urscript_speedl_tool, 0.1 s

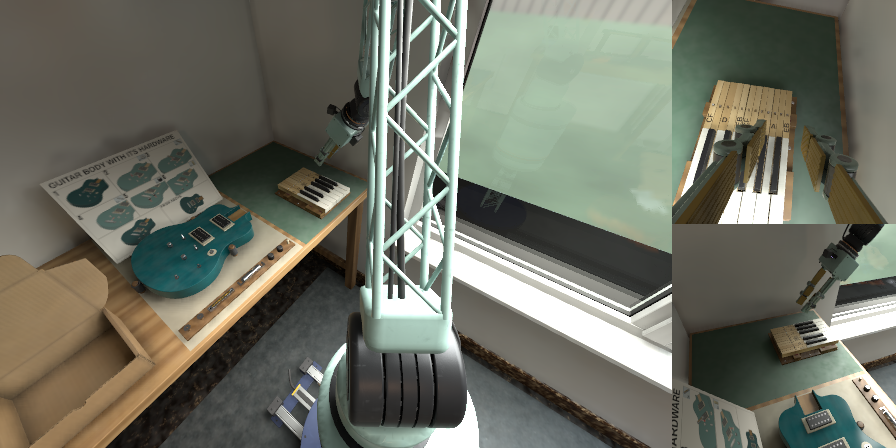R -45 560 922, -42 82 40, 62 -6 78, 49. Base. Camera 1577, 0 72 70, 100 0 0

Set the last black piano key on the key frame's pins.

speedl(in_tool([0.015, 0.002, -0.054, 0.00, 0.00, 0.00]), a=5)
rq_move(178)
set_base([0.000, 0.000, 0.00])
